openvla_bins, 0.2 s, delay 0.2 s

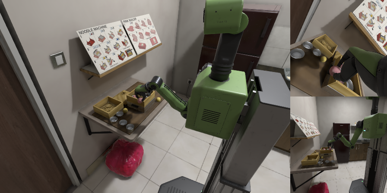R -36 14 1144, -3 68 74, -84 -42 35, 13, tips 15 26 124, 15 65 125, 7 43 68, -10 41 60. Base. Camera 828, -1 -82 -57

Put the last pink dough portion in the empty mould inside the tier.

134 116 146 120 152 139 1 128 128 128 128 128 128 128 128 128 128 128 128 128 128 128
